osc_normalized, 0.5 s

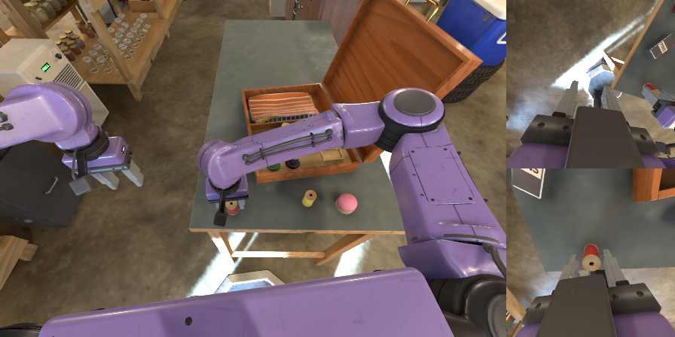R 353 25 42, 0 0 -100, 2 -100 0, 46. L 390 255 163, 0 0 -100, 2 -100 0, 46. Base. Camera 119 -8 585, 53 -7 -84, -12 -99 0

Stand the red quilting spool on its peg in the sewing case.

[-0.001, 0.000, -0.106, 0.000, 0.000, 0.000, 0.01, 0.000, 0.000, 0.000, 0.000, 0.000, 0.000, 0.02, 0.000, 0.000, 0.000]
